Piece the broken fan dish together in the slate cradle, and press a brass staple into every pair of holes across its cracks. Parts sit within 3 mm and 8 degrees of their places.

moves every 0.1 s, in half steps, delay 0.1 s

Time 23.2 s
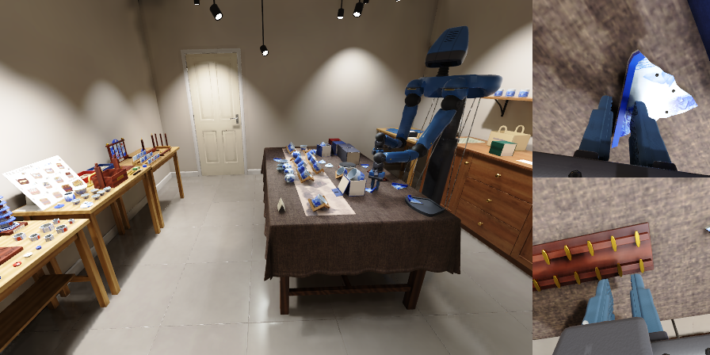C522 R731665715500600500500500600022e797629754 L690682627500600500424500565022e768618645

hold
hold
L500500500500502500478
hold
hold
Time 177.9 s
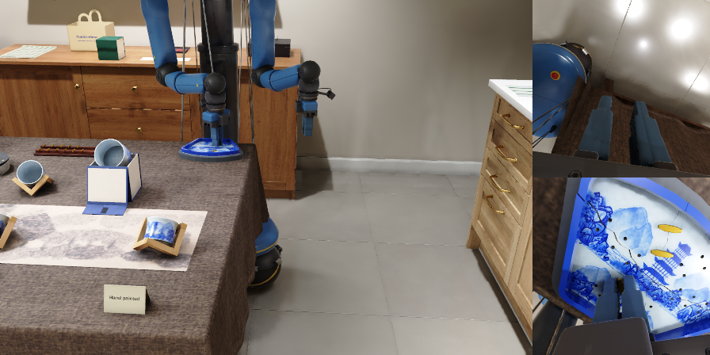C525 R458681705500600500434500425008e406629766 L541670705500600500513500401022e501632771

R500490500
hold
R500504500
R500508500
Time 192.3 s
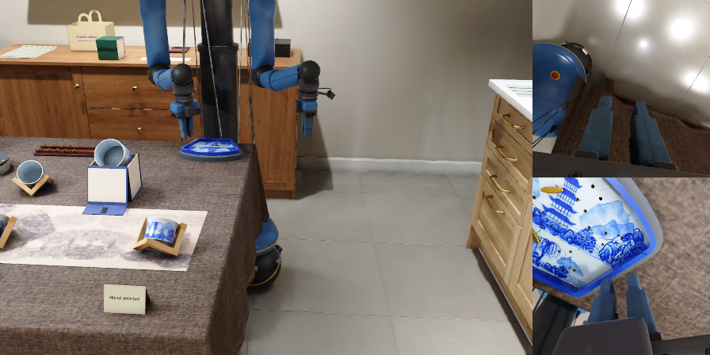C525 R424673705501600500418501443015e394631777 L541670705500600500513500401022e501632771

R381500498500524502500
R381502498500524502500
R380502496500526502500
R380500496498526502500
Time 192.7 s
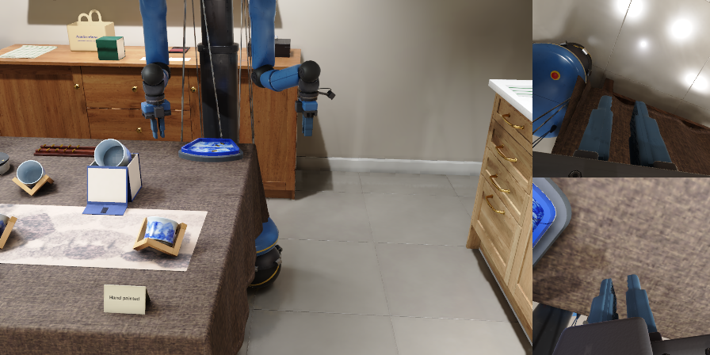C525 R398673704501600501409501459015e393632782 L541670706500600500513500401022e501632771

R380498496498524502500
R380500496500524502500
R380500496500524502500
R380500496500524502500
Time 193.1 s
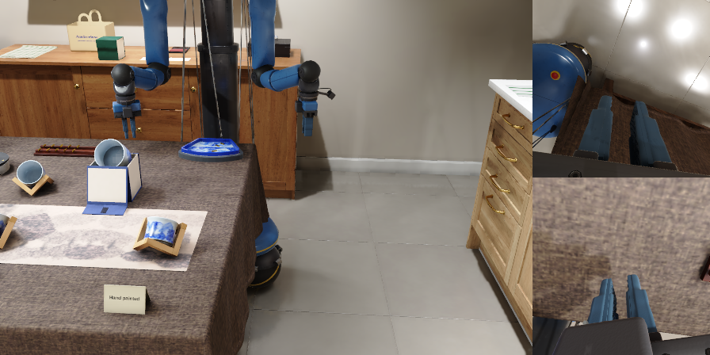C525 R371673704501600500403501477015e392632779 L541670706500600500513500401022e501632771

R380500496500524502500
R380500496500524502500
R380506496500524502500
R382512495500524502500
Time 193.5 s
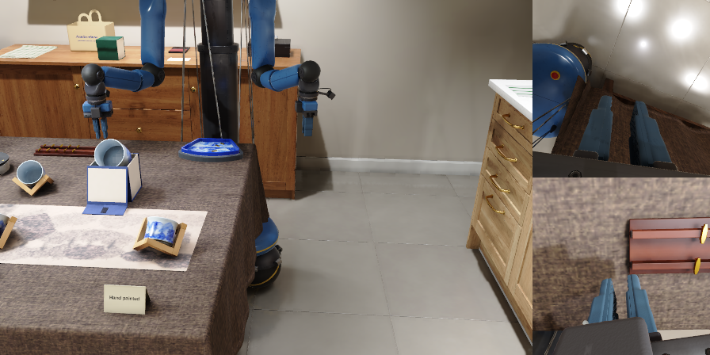C525 R345673703501600500400501495015e386631770 L541670705500600500513500401022e501632771

R399516496500520502500
R421518497500516502500
R457512499
hold
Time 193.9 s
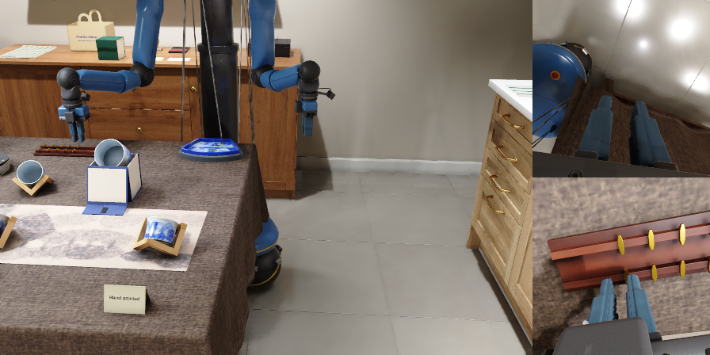C525 R329677703501600500400501506015e380629764 L541670705500600500513500401022e501632771

hold
hold
R500500498
hold
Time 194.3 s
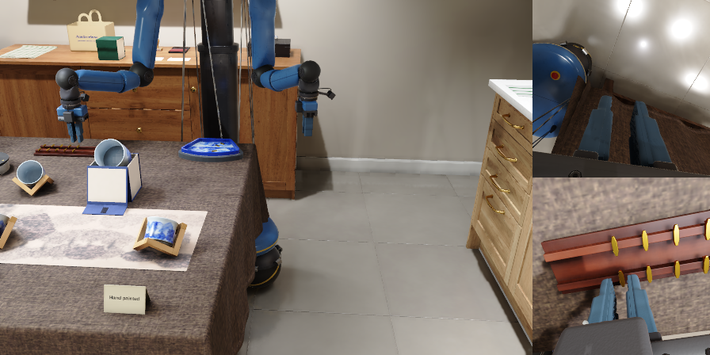C525 R329677703500600500400500506015e379629764 L541670706500600500513500401022e501632771

hold
hold
R500510502500502500500
R500520502500504500500
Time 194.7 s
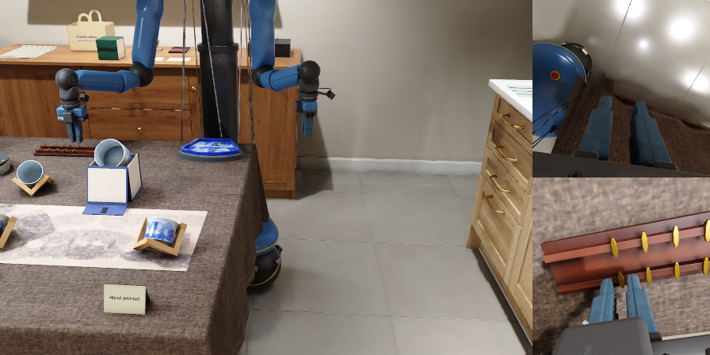C525 R328678703500600500400500507015e379629764 L541670705500600500513500401022e501632771

R500522502
R500516500
R500508500
hold
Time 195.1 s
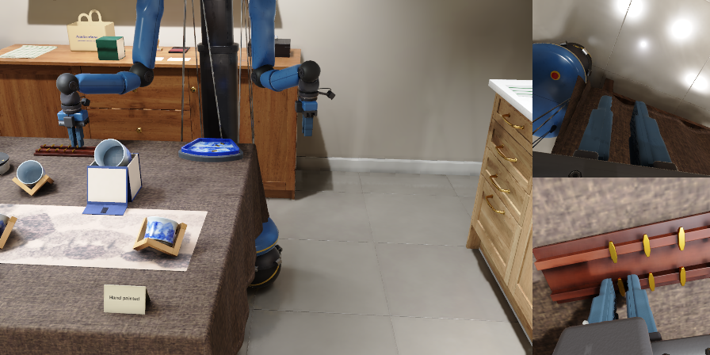C525 R328681703500600500400500508015e379629764 L541670705500600500513500401022e501632771

hold
R500500500500500500485
hold
hold
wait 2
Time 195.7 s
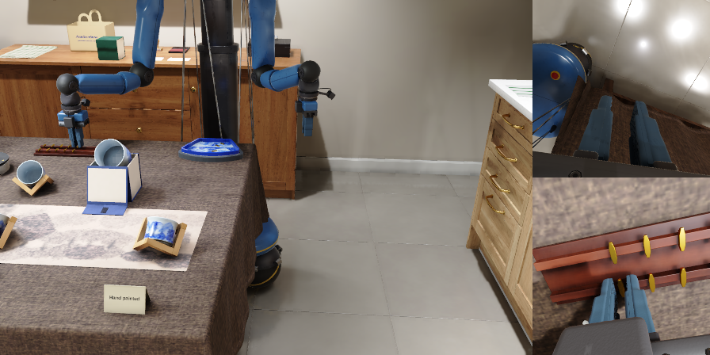C525 R328681703500600500400500508005e379629764 L541670705500600500513500401022e501632771

hold
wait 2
R500484500
R504468501
R529462500
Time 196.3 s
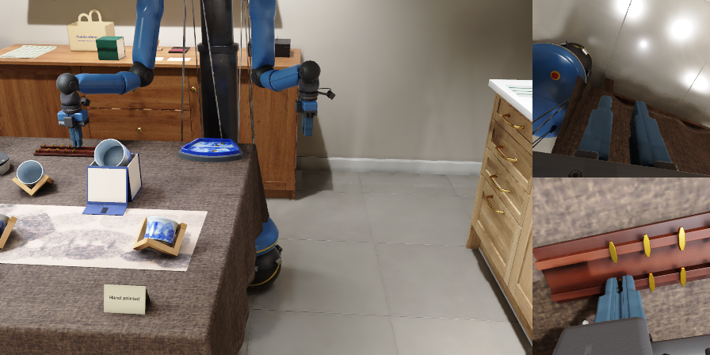C525 R329679703500600500400500508005e379629764 L541670705500600500513500401022e501632771

R559464499500498500500
R589478497500496500500
R607492495500494500500
R614500495500494500500
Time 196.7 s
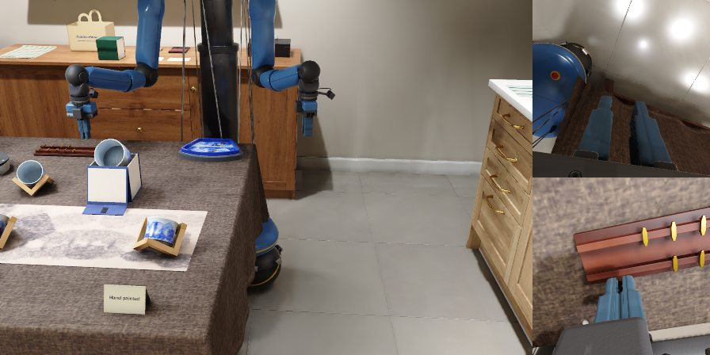C525 R343673702500600500400500506005e386631770 L541670705500600500513500401022e501632771

R614502497500494498500
R612502498500494498500
R614500495500494498500
R614500495500494498500
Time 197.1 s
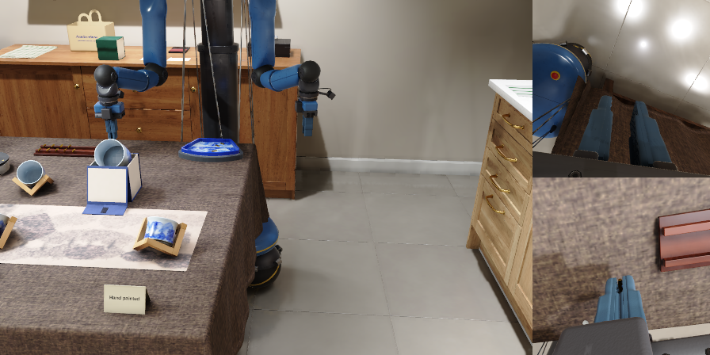C525 R369673701499600500400499501005e392631777 L541670705500600500513500401022e501632771

R614500495500494498500
R614502495500494498500
R616500495500494498500
R616500495500494498500
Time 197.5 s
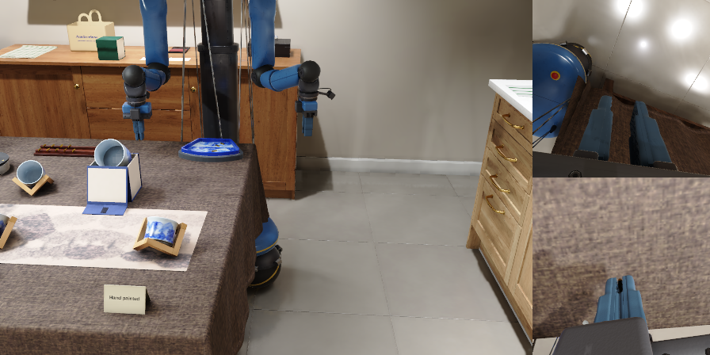C525 R394673700499600500400499497005e393632778 L541670705500600500513500401022e501632771

R616500495502494498500
R614500495502494498500
R613500493500494498500
R615504493500494498500
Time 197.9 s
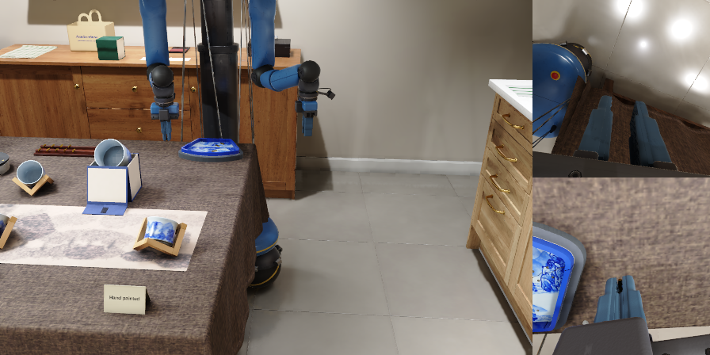C525 R416673699499600500400499493005e395631774 L541670705500600500513500401022e501632771

R613508493500494498500
R597512495
R573512496500496498500
R540508497
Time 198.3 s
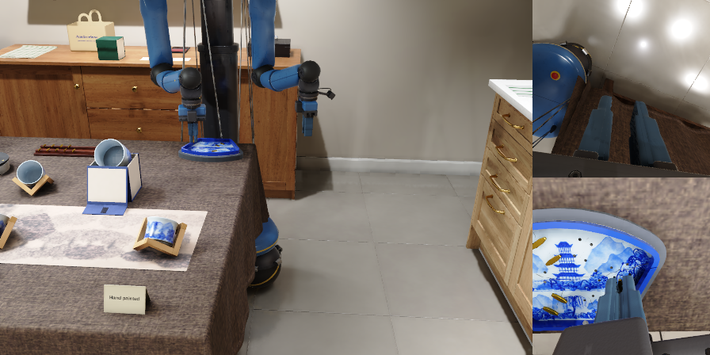C525 R441675698499600500401499489005e402630766 L541670705500600500513500401022e501632771

R514502499
hold
hold
hold
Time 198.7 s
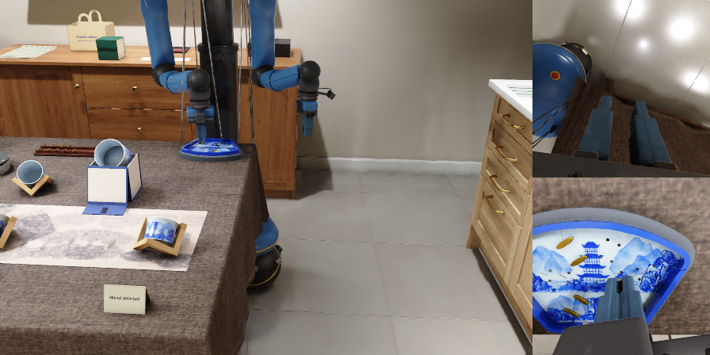C525 R444676698500600500401500488005e403630765 L541670705500600500513500401022e501632771

hold
R500508500500498502500
R498516498500496502500
R500518498500496500500
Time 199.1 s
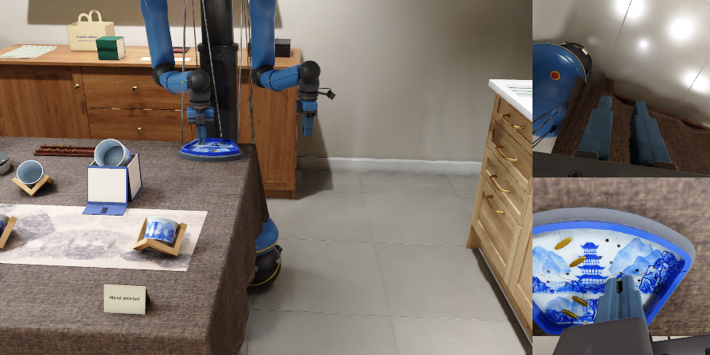C525 R444678698499600500401499486005e403630765 L541670705500600500513500401022e501632771

R500516500
R500512502
R500508500
hold
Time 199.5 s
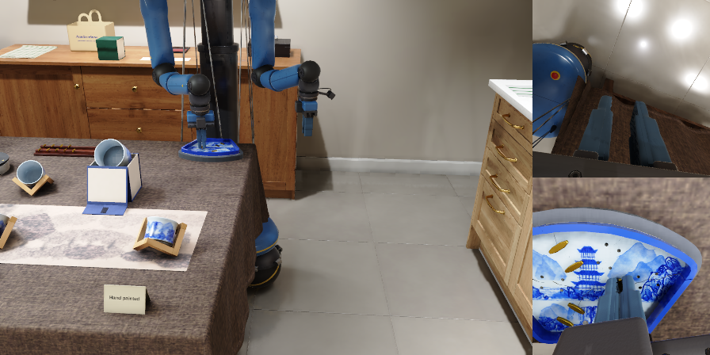C525 R444680698500600500401500485005e402630765 L541670705500600500513500401022e501632771

R500502500
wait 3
R500498500500500500510
R500498500500500500504
R500500500
hold
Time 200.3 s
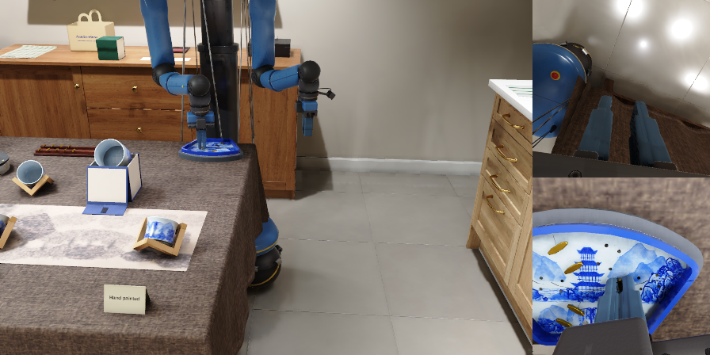C525 R444681698500600500401500485005e402630765 L541670705500600500513500401022e501632771

hold
hold
hold
hold
R500492500
